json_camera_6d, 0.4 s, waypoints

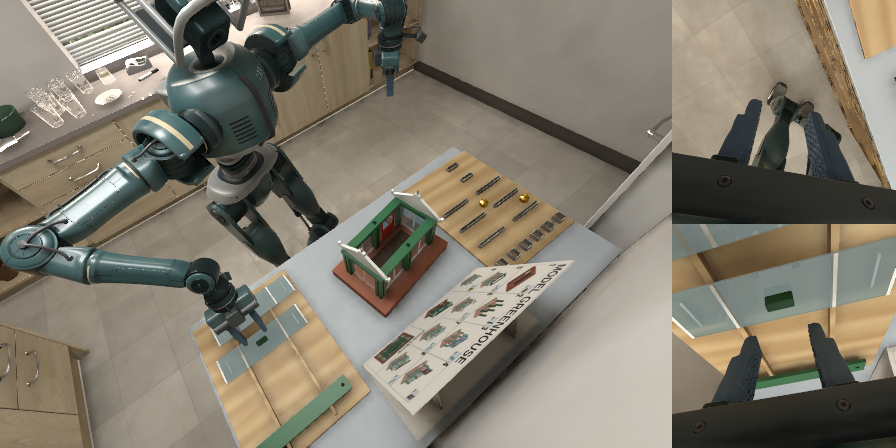R -206 272 768, 38 77 51, 80 -55 25, 44. L 166 -420 949, 13 57 81, -9 82 -57, 40. Base. Camera 1641, -13 -57 -81
{"right": {"position": [-0.206, 0.272, 0.768], "rotation": [-0.472, -0.312, 0.825, 0.797, -0.550, 0.248], "gripper": 0.044}, "left": {"position": [0.166, -0.420, 0.949], "rotation": [0.987, -0.005, -0.158, -0.087, 0.820, -0.566], "gripper": 0.040}, "base": [0.000, 0.000, 0.000]}

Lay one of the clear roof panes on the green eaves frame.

{"right": {"position": [-0.200, 0.297, 0.803], "rotation": [-0.477, -0.316, 0.820, 0.799, -0.545, 0.255], "gripper": 0.044}, "left": {"position": [0.166, -0.420, 0.949], "rotation": [0.987, -0.005, -0.159, -0.087, 0.820, -0.565], "gripper": 0.040}, "base": [0.000, 0.000, 0.000]}
